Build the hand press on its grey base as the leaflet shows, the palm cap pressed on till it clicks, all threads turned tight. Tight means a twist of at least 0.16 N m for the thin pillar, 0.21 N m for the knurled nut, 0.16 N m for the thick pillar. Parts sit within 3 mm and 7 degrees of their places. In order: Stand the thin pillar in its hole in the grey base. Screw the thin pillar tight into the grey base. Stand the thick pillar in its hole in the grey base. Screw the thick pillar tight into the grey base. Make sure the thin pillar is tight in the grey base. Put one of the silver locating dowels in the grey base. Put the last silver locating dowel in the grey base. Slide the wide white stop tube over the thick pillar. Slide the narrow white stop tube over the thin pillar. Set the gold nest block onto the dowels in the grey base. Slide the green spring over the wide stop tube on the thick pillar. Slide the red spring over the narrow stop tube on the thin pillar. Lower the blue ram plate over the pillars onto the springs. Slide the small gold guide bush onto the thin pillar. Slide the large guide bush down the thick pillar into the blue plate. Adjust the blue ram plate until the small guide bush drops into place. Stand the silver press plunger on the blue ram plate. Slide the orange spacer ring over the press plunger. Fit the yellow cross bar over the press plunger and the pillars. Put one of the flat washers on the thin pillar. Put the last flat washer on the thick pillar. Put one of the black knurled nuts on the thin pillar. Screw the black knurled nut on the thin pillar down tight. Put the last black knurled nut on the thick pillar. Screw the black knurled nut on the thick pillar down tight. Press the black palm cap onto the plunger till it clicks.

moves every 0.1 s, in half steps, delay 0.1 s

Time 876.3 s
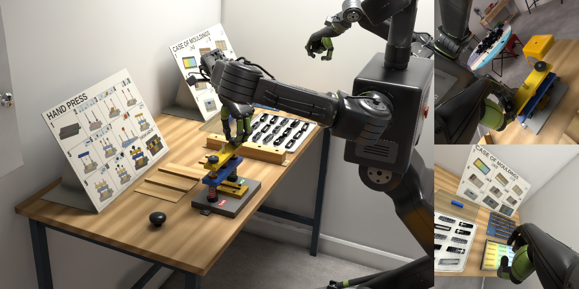C525 R591648740500600500430500571015t517526606i517568608m507544574r490540566l479539560e678632730 L514669612501600500433500575020t519471624i525435626m506436624r490457556l478458551e515609562

hold
L498498496500502500500
Lt498462482
hold
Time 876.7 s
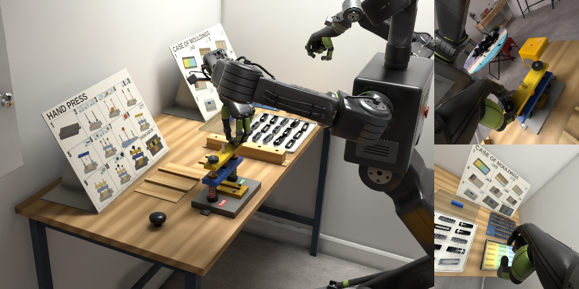C525 R591648740500600500430500571015t517526606i517568608m507544574r490540566l479539560e678632730 L514669612500600500436500577020t519471624i525435626m506436624r490457556l478458551e515609562

Lt498479493i498512496m500508496
Lt501500500i500500501m500501500
Lt501502500i500498500m500498500
Lt501504500i500496500m500496500
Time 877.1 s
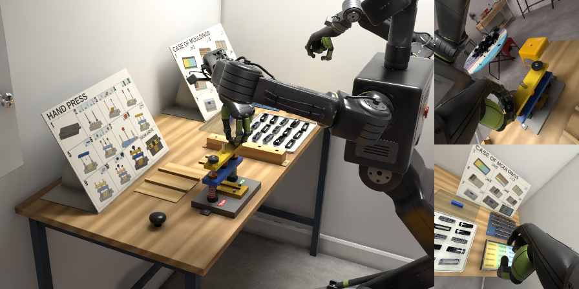C525 R591648740500600500430500571015t517526606i517568608m507544574r490540566l479539560e678632730 L514669612500600500437500577023t519473624i525434626m506435625r490457556l478458551e515609562

Lt499507500i500493499m500493500r500501502l500501501
Lt497506500i499494499m500492500r500500504l500500503
Lt497503500i499497500m500496500r500501504l500501504
Lt497500500i499500500l501503504
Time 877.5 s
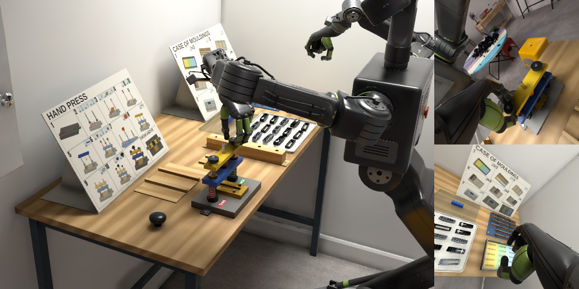C525 R591648740500600500430500571015t517526606i517568608m507544574r490540566l479539560e678632730 L514669612500600500437500577037t518479624i524427625m506427625r490457559l478459553e515609562

L501496497500494500500m500501500r500503504l501502505
L500490496500482500500r500502504
L500486496502458499500r500501504
L500486496502428499500l500500502e502496463
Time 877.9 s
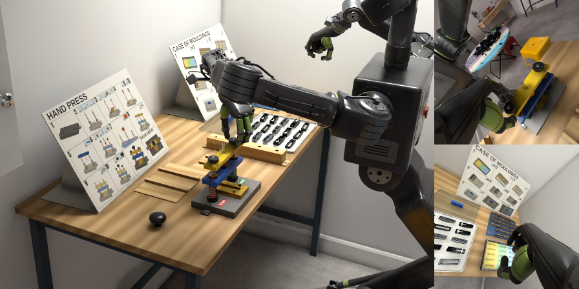C525 R591648740500600500430500571015t517526606i517568608m507544574r490540566l479539560e678633730 L514668612500600500429500571036t516479624i524428625m506428625r490460564l478461558e515609560

L500490496502410499500r500500502e505494451
L501494497502404499500e506500439
L503496496502402499500
L503496496502402499500e516502422
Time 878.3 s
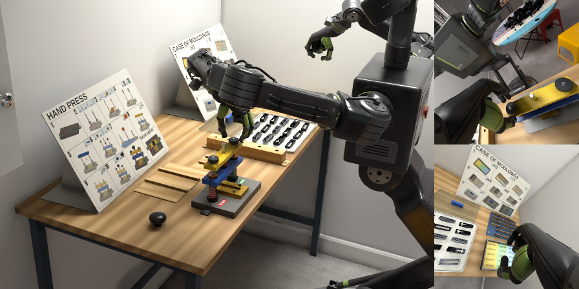C525 R591648740500600500430500571015t517526606i517568608m507544574r490540566l479539560e678632730 L514666612499600500401499512036t516479624i524428625m506428625r490460566l478461560e516609548

L501498497501402497500
L501498497501404497500e529496417
L500504496500402500500
L501514497500402500500
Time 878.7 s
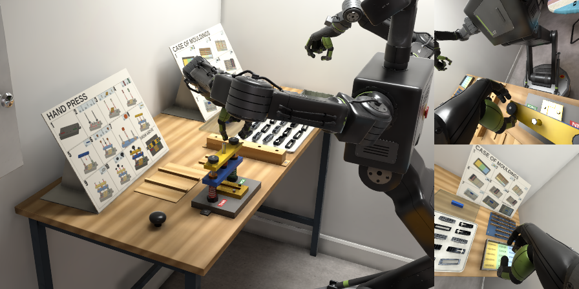C525 R591648740500600500430500571015t517526606i517568608m507544574r490540566l479539560e678632730 L514666612500600500417500444036t516479624i524428625m506428625r490460566l478461560e522609531

L503516496502424499500e528516438
L502508499503464501500e514518464
Le504508489
L500500500500500500500
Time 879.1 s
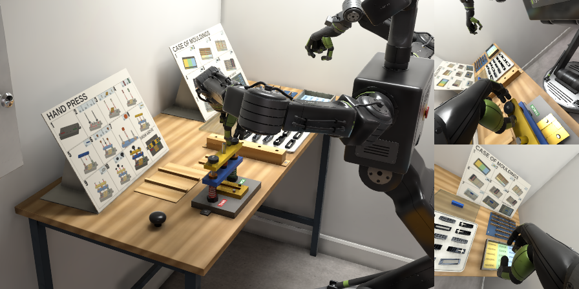C525 R591648740500600500430500571015t517526606i517568608m507544574r490540566l479539560e678633730 L514669611500600500449500414036t516479624i524428625m506428625r490460566l478461560e525611523

hold
hold
hold
Lt499495500i500505500m500504500
hold
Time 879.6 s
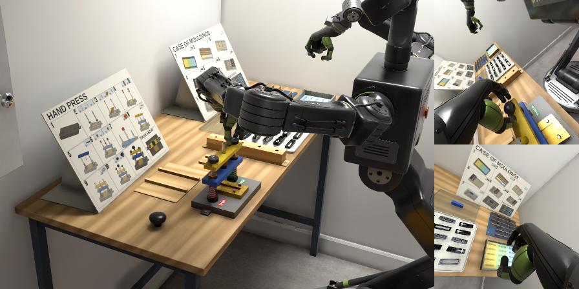C525 R591648740500600500430500571015t517526606i517568608m507544574r490540566l479539560e678633730 L514669611500600500449500414034t515478624i524429625m506428625r490460566l478461560e525611523

Li500505500m500504500
Lt500496500i500505500m500504500
Lt500496500i500505500m500504500
Lt500501500i500501500m500504500
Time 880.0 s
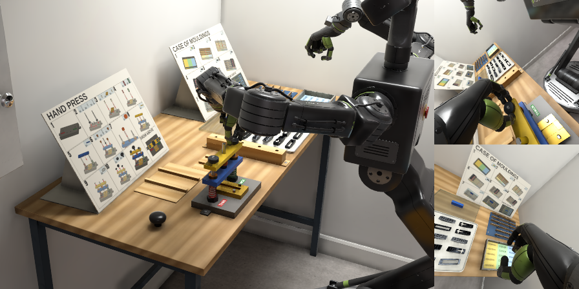C525 R591648740500600500430500571015t517526606i517568608m507544574r490540566l479539560e678633730 L515669612500600500449500414024t515474625i524434626m506434625r490460566l478461560e525611523

Lt501493498i499504499l501500499
Lt503477492i498511496m499509496r500499498l501500498
Lt504464485i497518494m499515493r500500497l501500497
Lt503471489i498515495m499512494
L499498498500510500500t504470489i498516495m500513495r500500497l501500497
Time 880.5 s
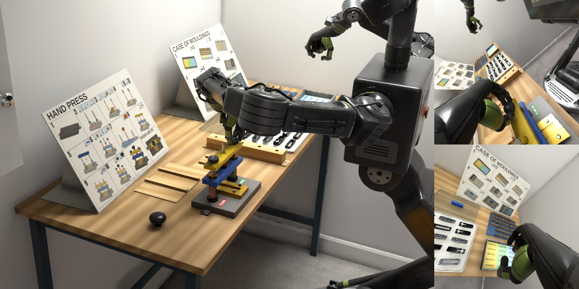C525 R591648740500600500430500571015t517526606i517568608m507544574r490540566l479539560e678633730 L514669611500600500449500414021t514471624i524435625m506435625r490460563l479461557e525611523

L500498500500528500500t504469488i498517494m500514494r500500497
L500498500500542500500i497517494l501500498
L502498499500548500500t503467486i497518493m500515493r500500497l500500498
L504500498500548500500t501464483i496520492m500516492l500500498e482496537
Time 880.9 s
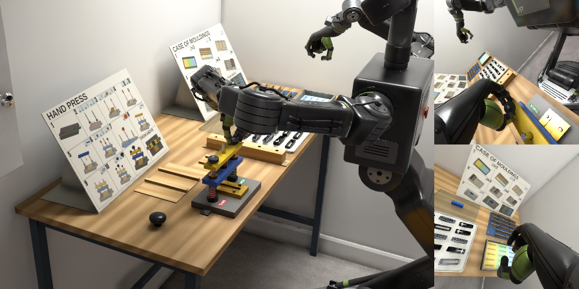C525 R591648740500600500430500571015t517526606i517568608m507544574r490540566l479539560e678633730 L514669612500600500428500430020t519471624i524435625m506436624r490460560l479461555e522612528

L504500498500548500500t499462482i497522492m500516492r500499497l500500498
L505498496498540501500l500499498
L505498496500528500500t496462482r500499498
L505498496500520500500
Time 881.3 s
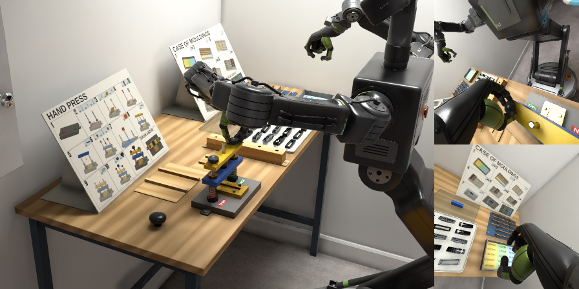C525 R591648740500600500430500571015t517526606i517568608m507544574r490540566l479539560e678632730 L514669612500600500412500452019t521470624i525435625m505437624r490459558l479460552e519612535

L505498496500518500500
L501498497500500500500t495462482r499499499l500499499
hold
Lt494462482r500499499l500499499
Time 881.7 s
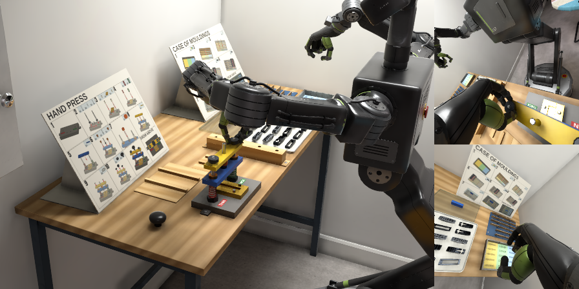C525 R591648740500600500430500571015t517526606i517568608m507544574r490540566l479539560e678632730 L514669612500600501411501455020t520470624i526435625m506437624r490458556l478459551e518613535

hold
hold
L503498496500504500500t493462482r500499500
L503498496500518500500
L505498496498528501500
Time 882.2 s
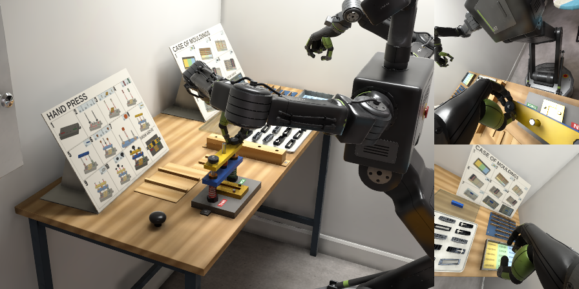C525 R591648740500600500430500571015t517526606i517568608m507544574r490540566l479539560e678632730 L514669612500600501409501459020t520470624i526435625m505436624r490457556l478459551e518613536

L505498496498522501500
hold
L505498496t492462482
L505498496500504500500
